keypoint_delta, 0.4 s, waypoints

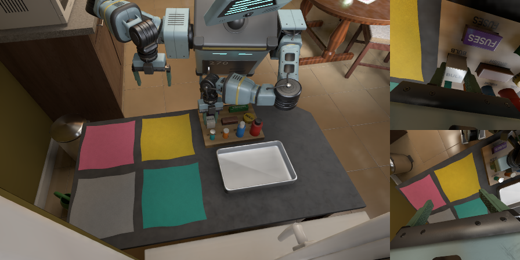R -170 613 673, 0 100 0, 100 0 -4, 110. L 63 870 675, 3 98 -22, 99 0 15, 42. Base. Camera 925, -1 81 58, 100 1 0

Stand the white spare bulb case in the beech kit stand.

R500500500500500500500500500 L500511501496500498505500499 B499500500
